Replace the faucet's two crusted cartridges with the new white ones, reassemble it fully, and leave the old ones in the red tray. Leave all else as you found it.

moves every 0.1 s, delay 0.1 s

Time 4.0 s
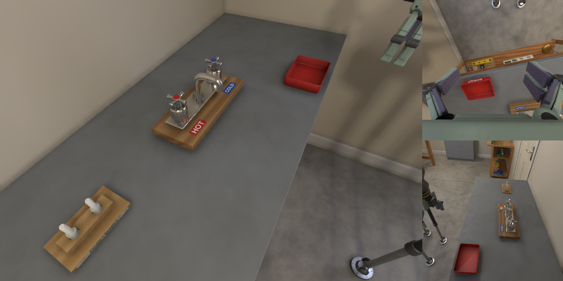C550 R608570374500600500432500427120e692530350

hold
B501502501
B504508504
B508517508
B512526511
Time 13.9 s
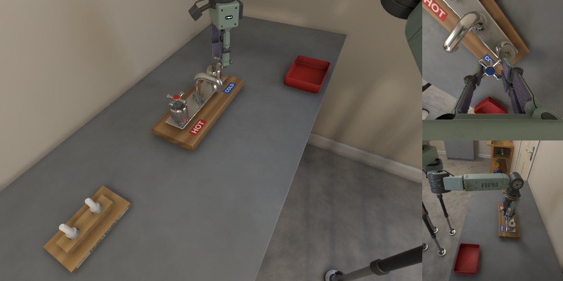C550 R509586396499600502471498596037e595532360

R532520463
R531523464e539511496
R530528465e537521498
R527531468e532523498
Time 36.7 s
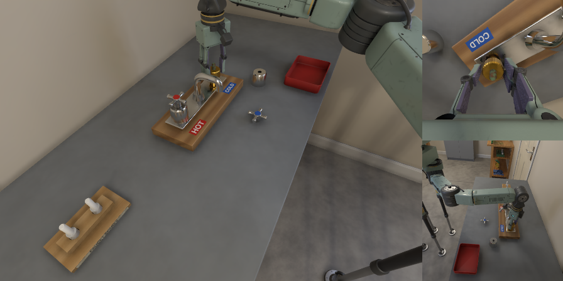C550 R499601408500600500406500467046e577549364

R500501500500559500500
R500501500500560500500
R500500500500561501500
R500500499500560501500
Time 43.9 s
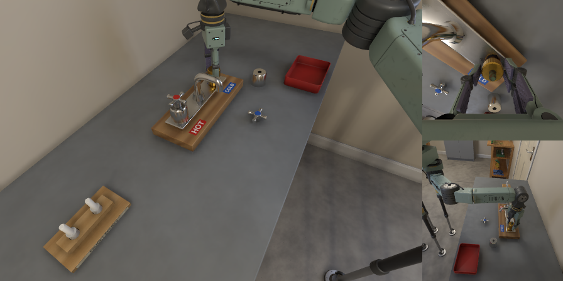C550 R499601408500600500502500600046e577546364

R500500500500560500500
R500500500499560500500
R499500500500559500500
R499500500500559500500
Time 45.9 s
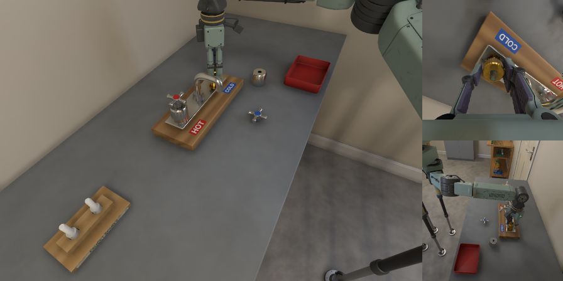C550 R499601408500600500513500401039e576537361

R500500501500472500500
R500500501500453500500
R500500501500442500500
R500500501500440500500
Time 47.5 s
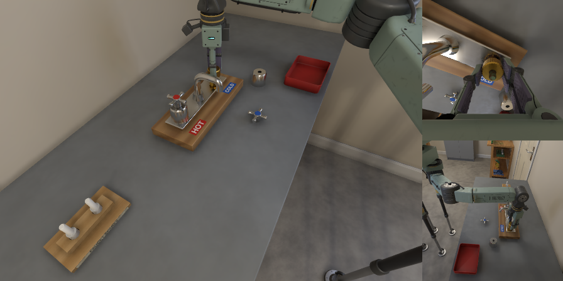C550 R499601408500600500486500599039e577546364

R500499500500442500500
R500499500500441500500
R501499500500442500500
R501499500500441500500
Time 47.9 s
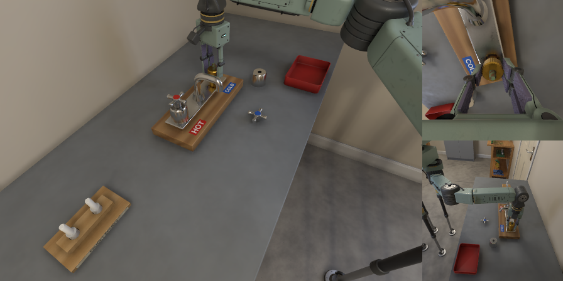C550 R499601408500600500417500555039e577548364

R501499500500441500500
R500499500500440500500
R500499500500440500500
R501499501500446500500
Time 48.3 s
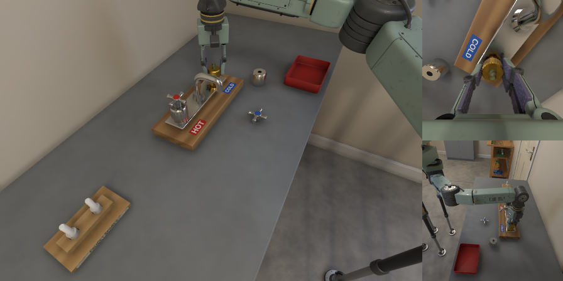C550 R499601408500600500404500473039e577549364

R501499501500465500500
R501499501500486500500
hold
R501499501500500500500
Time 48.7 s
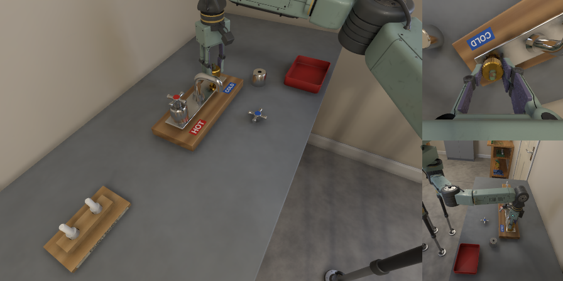C550 R499601408500600500417500444038e577550364

hold
R501499501500501500510
R501499501500502500507
R501499500500506500500
R500500499500525500500
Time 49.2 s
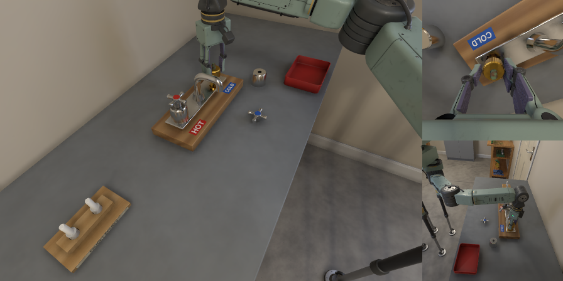C550 R499600408500600500415500447046e578549364

R499501499500547500500
R499501500500557500500
R500501500500559500500
R500500500500560500500
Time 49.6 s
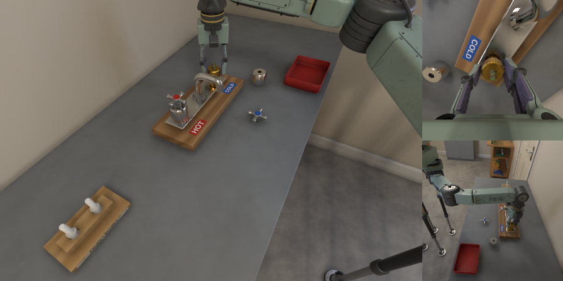C550 R499601408500600500402500518046e577548364

R500500500500561500500
R500500499500559500500
R500501499500559501500
R500500500500560501500
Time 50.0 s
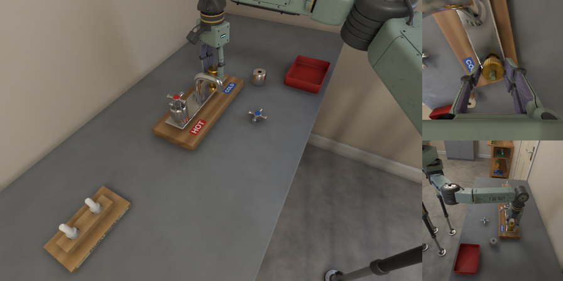C550 R499601408500600500450500587046e578547364

R500500501500560500500
R499499500499560500500
R499500500500559500500
R500500500500560500500
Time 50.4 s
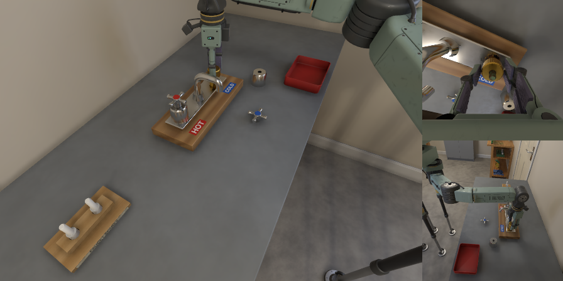C550 R499601408500600500533500594046e577545363

R500500500500561500500
R500500500500560500500
R500500500500560500500
R500500500500560500500
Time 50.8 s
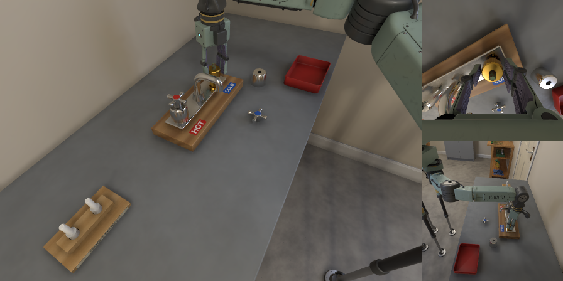C550 R499601408500600500594500535046e577543363

R500500501500559500500
R499499500500560500500
R500500500500559500500
R500500500500560500500
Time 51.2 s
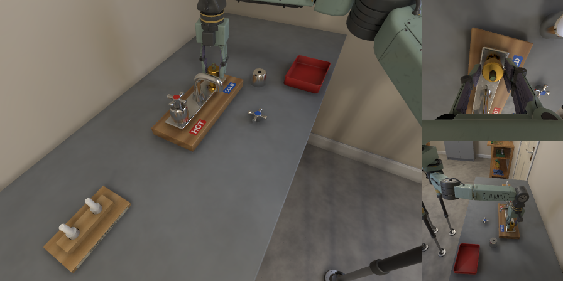C550 R499601408500600500587500451046e576540362

R501500501500559500500
R500499500500559500500e500496499
R500500500500555500500
R500501500500535500500
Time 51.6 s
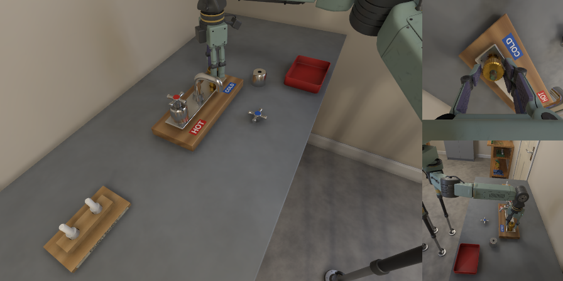C550 R499601408500600500523500403046e576538362

hold
hold
hold
R500500500500500500484
R500500500500499500500
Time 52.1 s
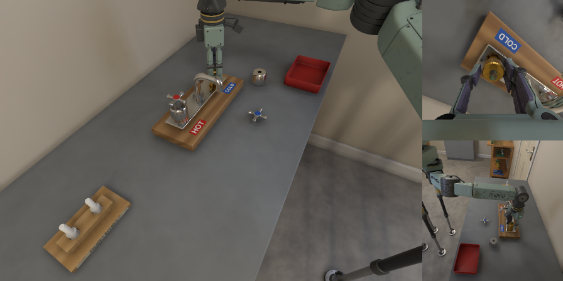C550 R499601408500600500510500401045e576538361

R500500500500496500500
R500500500500489500500
R500500501500471500500
R500499501500453500500
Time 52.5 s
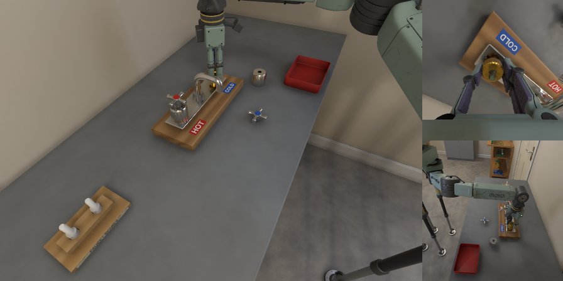C550 R499601408500600500530500405039e576538362

R500499501500444500500
R500499501500441500500
R500499501500440500500
R499499501500440500500
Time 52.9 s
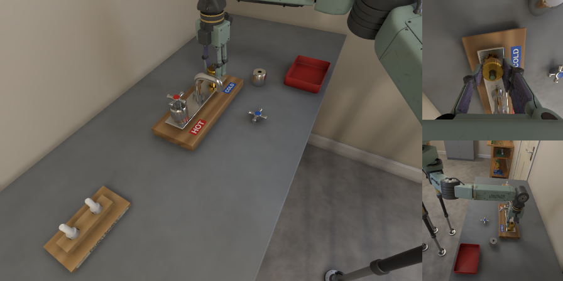C550 R499601408500600500591500458039e577541362

R499499500500441501500
R499499500500441501500
R500499500500440501500
R500499500500442501500
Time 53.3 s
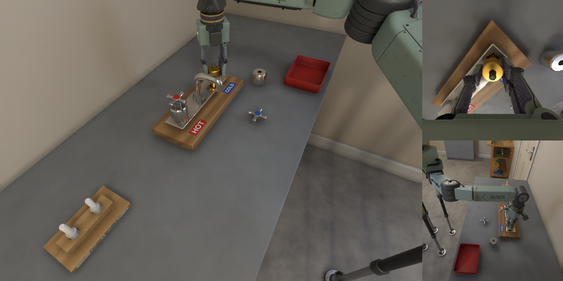C550 R499601408500600500591500541039e577543363

R500499500500441501500
R500499500500441501500
R500499500500440501500
R500499500500441501500
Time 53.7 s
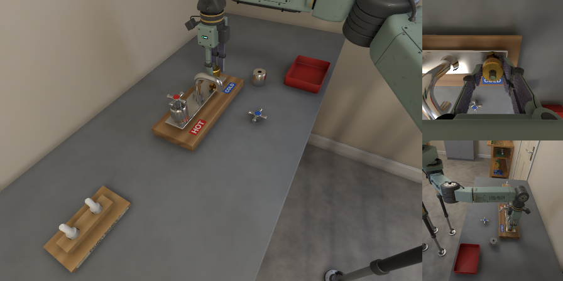C550 R499601408500600500528500596039e577545364

R500499500500442500500
R500499500500440500500
R500499500500440500500
R500499500500441500500
